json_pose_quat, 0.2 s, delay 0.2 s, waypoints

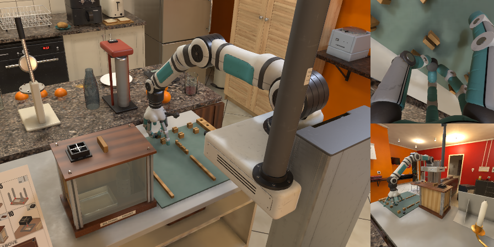R 736 60 55, 0 1 -100, 15 99 1, 17, tips 0 -16 146, 89 -29 145, 9 14 146, -9 13 146, -89 -29 145. Base. Camera -428 679 935, 70 -47 -53, -53 -84 5
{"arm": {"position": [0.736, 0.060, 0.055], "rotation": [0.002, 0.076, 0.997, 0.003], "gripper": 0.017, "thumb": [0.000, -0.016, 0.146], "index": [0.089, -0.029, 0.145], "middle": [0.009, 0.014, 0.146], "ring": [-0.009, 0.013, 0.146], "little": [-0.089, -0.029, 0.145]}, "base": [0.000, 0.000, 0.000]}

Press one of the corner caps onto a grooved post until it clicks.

{"arm": {"position": [0.739, 0.123, 0.130], "rotation": [-0.001, 0.133, 0.991, 0.000], "gripper": 0.001, "thumb": [0.000, -0.006, 0.140], "middle": [0.003, 0.004, 0.140], "ring": [-0.004, 0.005, 0.141], "little": [-0.090, -0.029, 0.145]}, "base": [0.000, 0.000, 0.001]}
